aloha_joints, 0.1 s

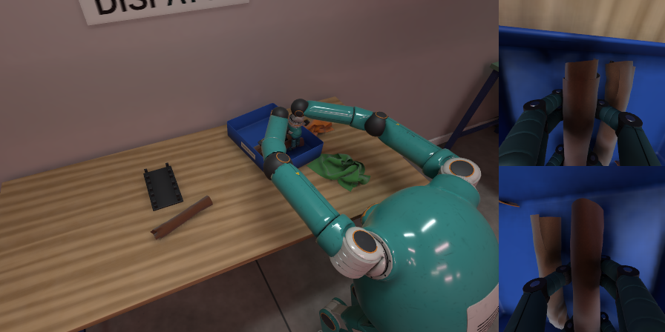R joints 109 30 -69 52 79 -86 -135, 673 -53 36, 18 -1 -98, -98 -1 -18, 9, tips 0 -13 146, 12 12 147, -12 15 148. L joints 118 31 -90 52 -82 76 46, 672 49 36, 17 0 -99, 99 1 17, 11, tips 0 14 146, 12 -14 147, -12 -14 148. Torso joints 411. Base. Camera -85 678 977, 57 -39 -72, -56 -83 1
[2.054, 0.543, -1.566, 0.904, -1.438, 1.333, 0.810, 0.09, 0.000, 0.014, 0.146, 0.012, -0.014, 0.147, -0.012, -0.014, 0.148, 1.906, 0.522, -1.207, 0.916, 1.372, -1.500, -2.352, 0.07, 0.000, -0.013, 0.146, 0.012, 0.012, 0.147, -0.012, 0.015, 0.148, 0.411, 0.000, 0.000, 0.000]

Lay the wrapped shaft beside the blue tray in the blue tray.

[2.050, 0.554, -1.567, 0.935, -1.437, 1.332, 0.829, 0.00, 0.000, 0.011, 0.145, 0.012, -0.010, 0.146, -0.012, -0.011, 0.147, 1.896, 0.535, -1.206, 0.951, 1.372, -1.506, -2.333, 0.00, 0.000, -0.011, 0.146, 0.012, 0.011, 0.146, -0.012, 0.011, 0.146, 0.411, 0.000, 0.000, 0.000]
